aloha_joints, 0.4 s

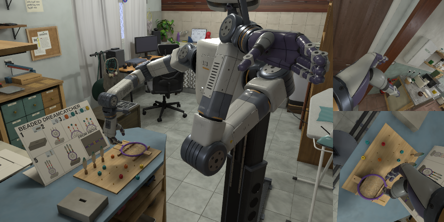R joints 29 68 -49 105 67 -84 3, 373 -397 986, -59 -32 -74, 65 36 -67, 28, tips 15 29 124, 21 72 128, 4 71 126, -10 40 66, -21 39 60. L joints 61 6 4 139 -70 -106 54, 383 452 1522, 77 56 -30, 55 -83 -13, 96, tips 15 12 123, 21 -106 124, 4 -106 125, -13 -107 122, -28 -104 102. Torso joints 890. Base. Camera 764 723 1620, -47 -79 -39, -86 51 -1
[1.069, 0.100, 0.078, 2.421, -1.222, -1.845, 0.945, 1.00, 0.015, 0.012, 0.123, 0.021, -0.106, 0.124, 0.004, -0.106, 0.125, -0.013, -0.107, 0.122, -0.028, -0.104, 0.102, 0.502, 1.181, -0.848, 1.832, 1.161, -1.460, 0.051, 0.29, 0.015, 0.029, 0.124, 0.021, 0.072, 0.128, 0.004, 0.071, 0.126, -0.010, 0.040, 0.066, -0.021, 0.039, 0.060, 0.890, 0.000, 0.000, 0.000]

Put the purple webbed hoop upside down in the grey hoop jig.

[1.068, 0.100, 0.078, 2.421, -1.222, -1.845, 0.945, 1.00, 0.015, 0.012, 0.123, 0.021, -0.106, 0.124, 0.004, -0.106, 0.125, -0.013, -0.107, 0.122, -0.028, -0.104, 0.102, 0.501, 1.180, -0.849, 1.830, 1.159, -1.459, 0.051, 0.22, 0.015, 0.028, 0.125, 0.023, 0.063, 0.126, 0.007, 0.065, 0.126, -0.010, 0.040, 0.066, -0.022, 0.039, 0.060, 0.890, 0.000, 0.000, 0.000]
